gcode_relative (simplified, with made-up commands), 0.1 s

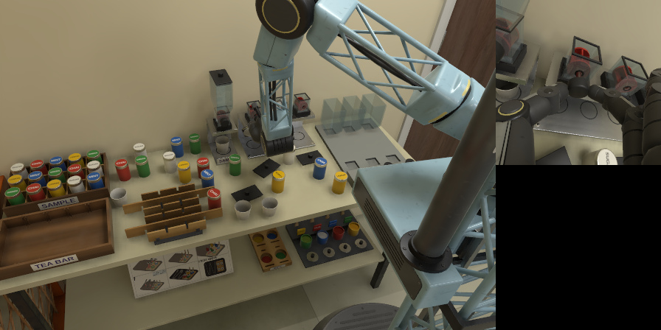R 704 333 166, 92 -3 -38, 11 -93 34, 24, tips 0 -25 175, 30 103 174, 0 22 177, -30 99 175. Base. Camera -402 600 962, 73 -15 -66, -19 -98 1

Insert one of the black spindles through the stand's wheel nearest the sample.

G91 G1 X2.3 Y0.2 Z-0.7 A0.0 B0.0 C0.0 S9.3
